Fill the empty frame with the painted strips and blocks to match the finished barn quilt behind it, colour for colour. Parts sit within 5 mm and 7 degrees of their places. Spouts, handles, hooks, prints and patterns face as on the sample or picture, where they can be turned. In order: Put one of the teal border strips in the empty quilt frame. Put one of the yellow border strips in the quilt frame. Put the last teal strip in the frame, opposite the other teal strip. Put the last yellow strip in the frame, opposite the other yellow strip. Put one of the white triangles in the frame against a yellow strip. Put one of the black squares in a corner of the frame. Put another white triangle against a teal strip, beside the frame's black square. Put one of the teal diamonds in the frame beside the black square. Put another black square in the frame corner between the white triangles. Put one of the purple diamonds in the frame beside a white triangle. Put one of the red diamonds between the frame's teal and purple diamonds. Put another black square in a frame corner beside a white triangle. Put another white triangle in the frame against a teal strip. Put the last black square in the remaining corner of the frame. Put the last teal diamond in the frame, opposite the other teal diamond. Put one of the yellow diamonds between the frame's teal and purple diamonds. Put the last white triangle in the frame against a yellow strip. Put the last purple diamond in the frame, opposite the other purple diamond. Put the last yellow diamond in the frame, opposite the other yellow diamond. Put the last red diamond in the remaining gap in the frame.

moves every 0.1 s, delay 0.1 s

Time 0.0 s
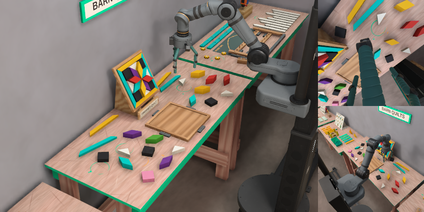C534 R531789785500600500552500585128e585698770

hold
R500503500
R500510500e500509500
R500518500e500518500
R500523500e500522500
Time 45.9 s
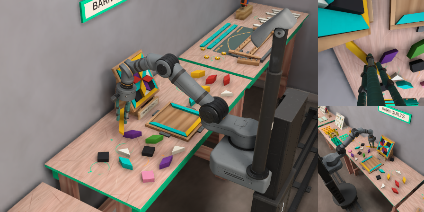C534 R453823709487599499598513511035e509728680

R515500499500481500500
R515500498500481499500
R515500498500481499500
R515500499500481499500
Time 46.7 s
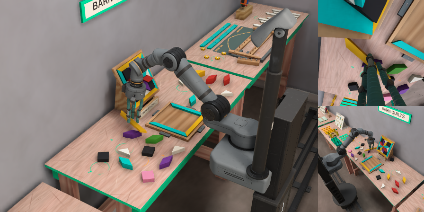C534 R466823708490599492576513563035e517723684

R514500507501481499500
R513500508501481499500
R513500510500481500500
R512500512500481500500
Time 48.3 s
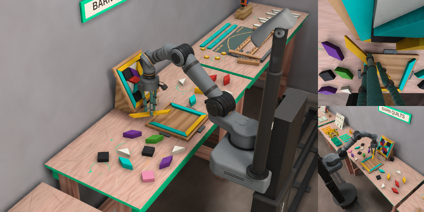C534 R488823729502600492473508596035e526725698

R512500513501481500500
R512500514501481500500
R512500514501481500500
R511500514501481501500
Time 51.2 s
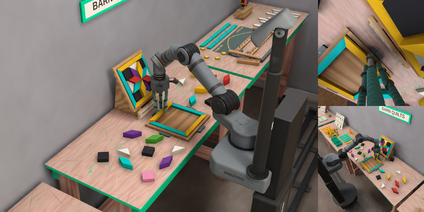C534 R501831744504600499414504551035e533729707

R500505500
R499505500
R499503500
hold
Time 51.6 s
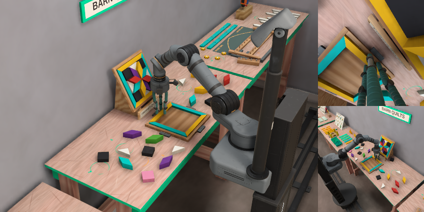C534 R501834744504600499414504551035e533730708

R500500500
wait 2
R500500500500500500510
R500500500500500500509
hold
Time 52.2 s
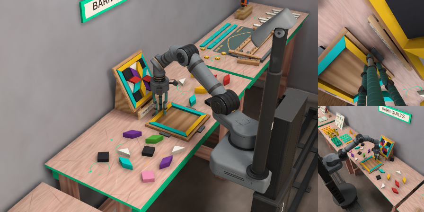C534 R501834744504600499414504551036e533730708

hold
hold
hold
R500494500
R500487499
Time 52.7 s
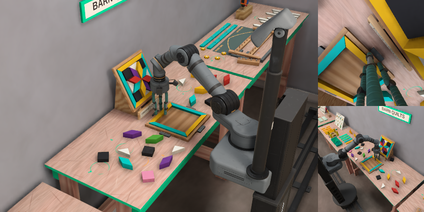C534 R501834744504600499414504551044e533730708

R497482495500499501500
R494481487499497500500
R487484475500495500500
R480490462500493500500
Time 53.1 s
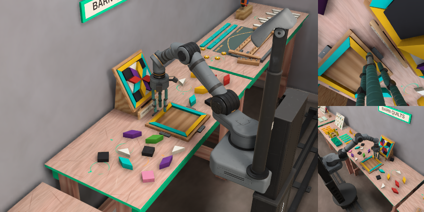C534 R500827742503600499413503550044e534726705

R476495453500491500500
R475498451500491500500
R475499450500491501500
R475499450500491501500
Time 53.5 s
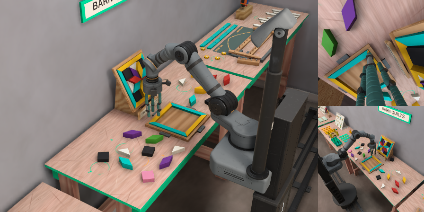C534 R490824723503600499408503539044e528720694

R475500450500490501500
R474500450499490500500
R474500450499491500500
R474500450500491501500
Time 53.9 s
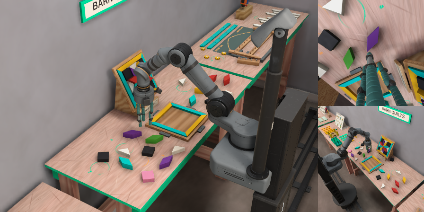C534 R479824702501600500403501525044e522717681

R475500449500491501500
R475500450499490501500
R475501452499491501500
R476503455500492501500
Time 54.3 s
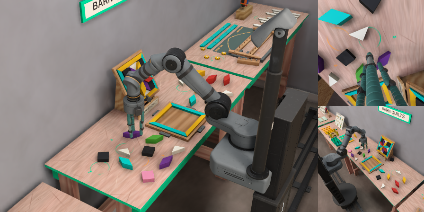C534 R468824680501600500401501512044e515717668

R480506462500493500500
R486509471500494500500
R491509483
R496508493499498501500
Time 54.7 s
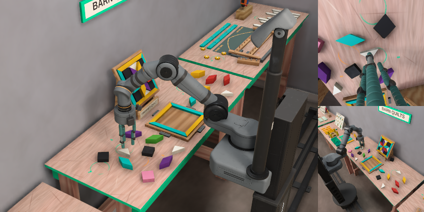C534 R460827664501600500400501501044e508720658

R499505498
hold
hold
R500500500
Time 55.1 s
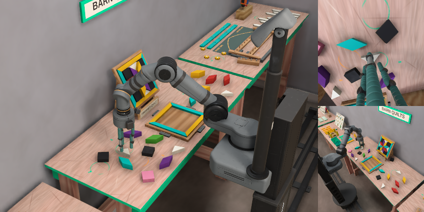C534 R459829662500600500400500499044e507721657

hold
R500503501
R500507501500501500500
R500510501
R500511501
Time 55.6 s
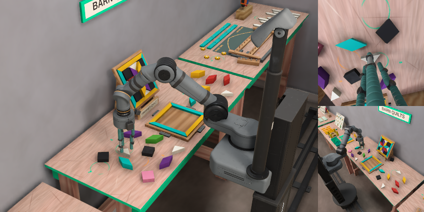C534 R459831662500600500400500500044e506722657

R500509501
R500506500500500500483
R500503500
R500502500
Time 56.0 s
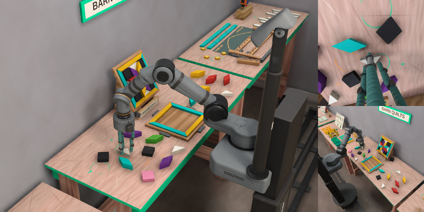C534 R459834662500600500400500500040e505724658

hold
hold
hold
R500500500500500500494
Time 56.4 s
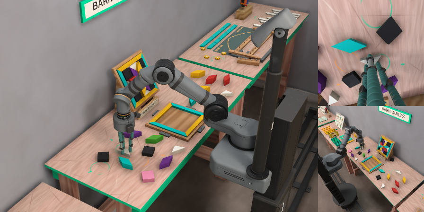C534 R459835662500600500400500500031e505724658

R500498500
R500492500
R500484500
R500476500
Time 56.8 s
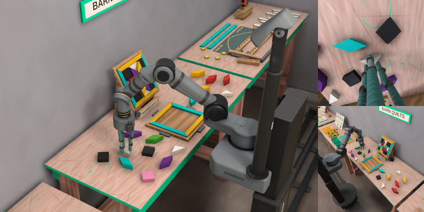C534 R459832662500600500400500500031e505723658

R502474503500502500500
R506478508500505499500
R510485515500509499500
R514491523500513500500
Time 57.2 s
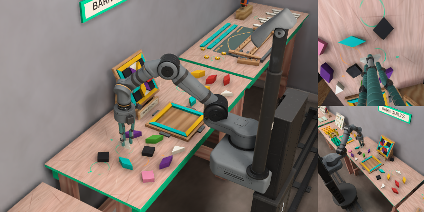C534 R460822664500600500400500505031e510718658

R518495529500516500500
R519497531500517500500
R519499531500518499500
R520500530500518499500
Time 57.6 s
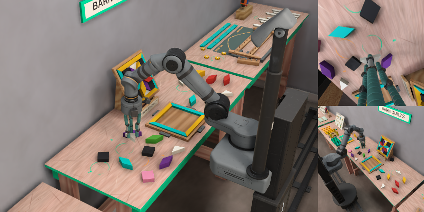C534 R468820676499600500404500529031e516715664

R520500531500518499500
R520500531500518500500
R520500531500518500500
R520500531501518500500
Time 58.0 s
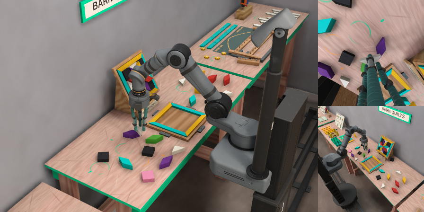C534 R477820690500600499416500554031e521713672

R520500531501518499500
R520500531500518500500
R519500531500518500500
R520500531500518500500
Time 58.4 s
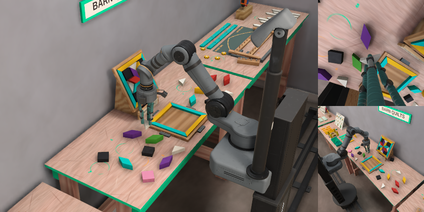C534 R485820703500600500433500575031e527712679

R520500531500518500500
R520500531501518500500
R520500531501518500500
R519500531500518500500
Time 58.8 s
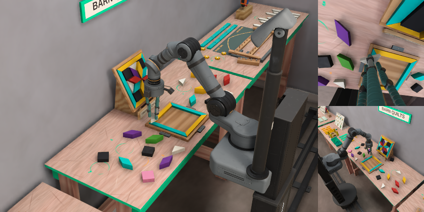C534 R494820717500600500456500590031e532712687

R519500531500518500500
R520501531500518500500
R519502530500517500500
R518503528501516500500
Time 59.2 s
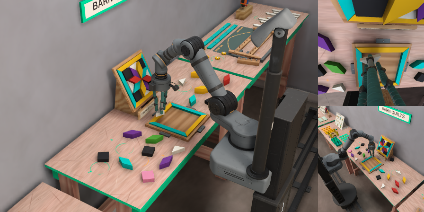C534 R502821730500600500482500598031e537714694

R515507523501513500500
R511512518501510500500
R507513512500507500500
R503511506
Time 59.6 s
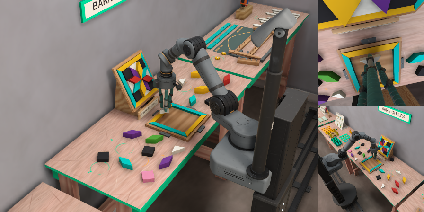C534 R508824739500600500500500600031e540717701

R501507501
R500503499
hold
R499500500500500500500
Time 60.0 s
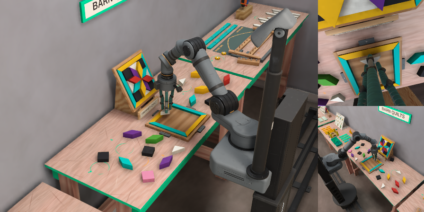C534 R509827740500600500501500600031e539719703

hold
R500501500
R501503500
R501505499
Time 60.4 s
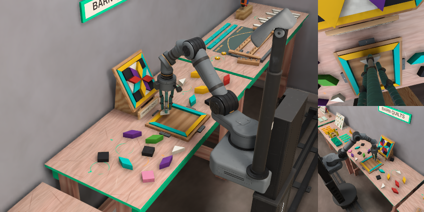C534 R509827740500600500501500600031e539719703

R501505499
R500505500
R500505500
R499505500
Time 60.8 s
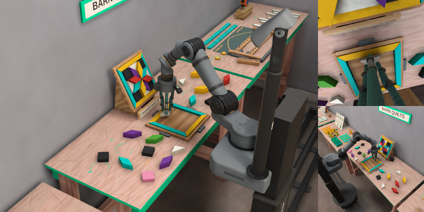C534 R509829740500600500501500600031e539720703

R499505500
R499505500
R499505501500501500500
R499504501
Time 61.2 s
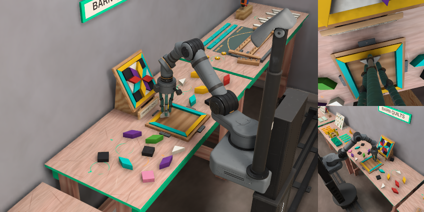C534 R509832740500600500502500600031e538721704

hold
hold
R500501500500500500510
R500501500500500500508
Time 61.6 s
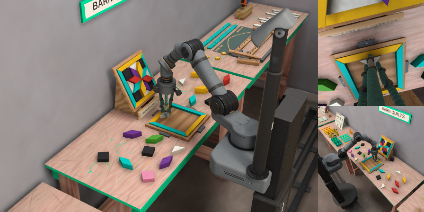C534 R508832740500600500502500600031e538722705

hold
hold
hold
hold
R500494500
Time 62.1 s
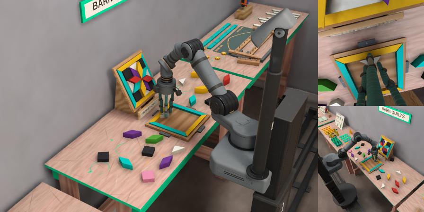C534 R508833740500600500502500600039e538722705

R499488498
R497484491500499500500
R493484482500497500500
R488488468500496499500
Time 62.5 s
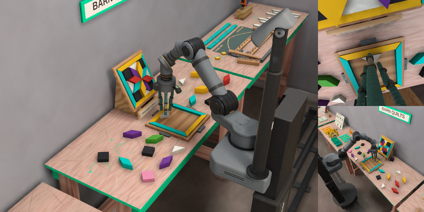C534 R508827737500600500501500600039e538719702

R485492457500495499539
R482496451500494500500
R482499449499494500500
R482500448499494500500
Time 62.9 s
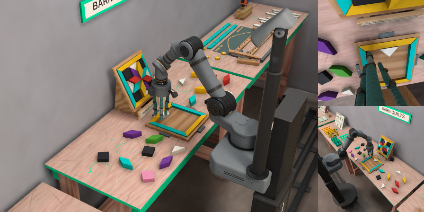C534 R501824719500600501493499600049e535713691

R482500448499494499500
R481500448499494499500
R481500449500494500500
R482500449500494500500
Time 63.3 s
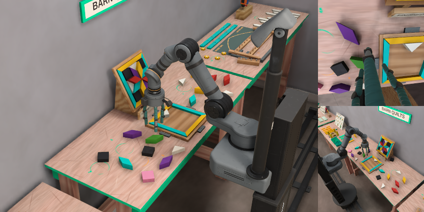C534 R493824697500600500484500599078e529709678

R482500449499494500500
R482502450499494500500
R483504454499494500500
R487508463499495500500
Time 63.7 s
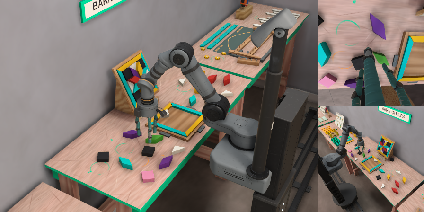C534 R485825675500600500475500597078e524708665

R490510472499497500500
R494510484500498500500
R497509493
hold
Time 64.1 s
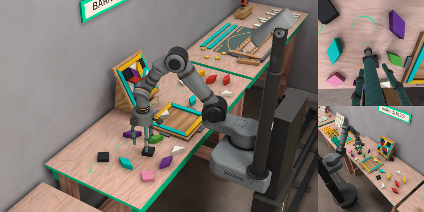C534 R481829665501600500471500596078e518710657

hold
hold
hold
R501505501
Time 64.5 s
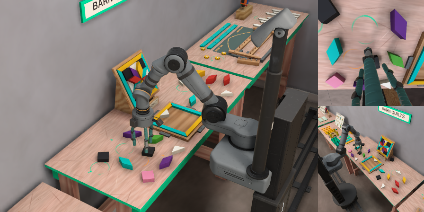C534 R481830665500600500471500596078e517710657

R502509501
R501511501499499501500
R501510501499499501480
R501508501500500500500
